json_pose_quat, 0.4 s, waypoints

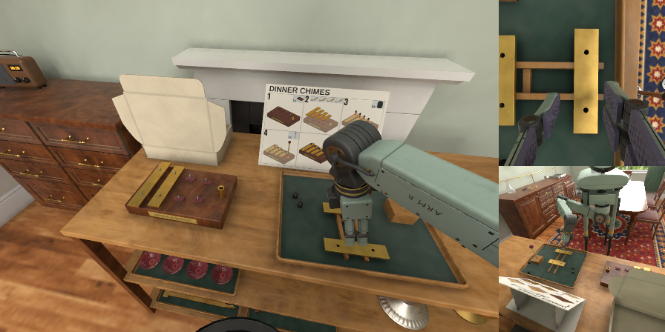R 484 -294 94, -9 -30 -95, -96 27 0, 46. Base. Camera 240 -11 533, 75 -10 -65, -13 -99 0
{"arm": {"position": [0.484, -0.294, 0.094], "rotation": [0.126, 0.596, -0.788, 0.094], "gripper": 0.046}, "base": [0.000, 0.000, 0.000]}

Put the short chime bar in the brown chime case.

{"arm": {"position": [0.470, -0.320, 0.067], "rotation": [0.128, 0.593, -0.789, 0.096]}}
